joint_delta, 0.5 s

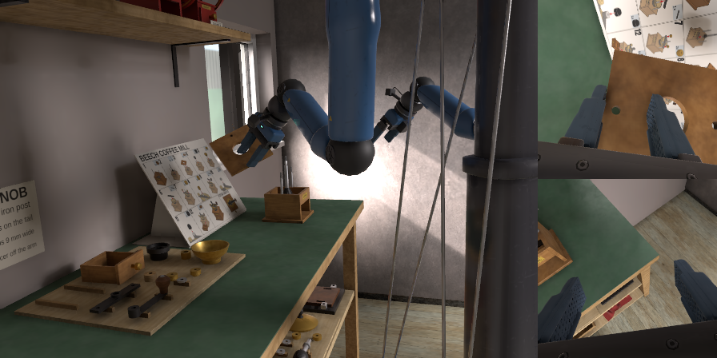R joints 0 10 106 18 -74 156, 623 -149 1041, 64 30 -71, 42 -91 0, 94. L joints 4 -3 123 -25 -86 -73, 498 338 1042, 47 46 -75, 72 29 63, 44. Torso joints 785. Base. Camera -799 655 1219, 94 -27 -18, -29 -96 -6

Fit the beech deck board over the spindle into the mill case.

L426531458459472349491 B500500500
